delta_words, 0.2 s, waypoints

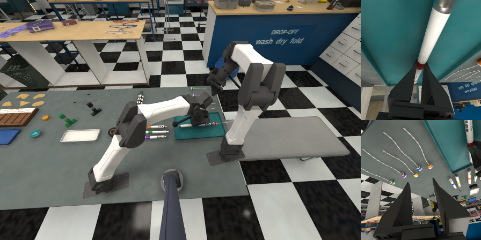R 201 488 540, -46 88 9, -32 -7 -95, 45. L 92 610 392, 39 90 19, -10 -17 98, 15. Camera 1454, 0 82 57, 100 0 0

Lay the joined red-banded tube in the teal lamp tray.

R right 0 tipaway 0 L right 3 down 2 away 2 tipright 1 close 10
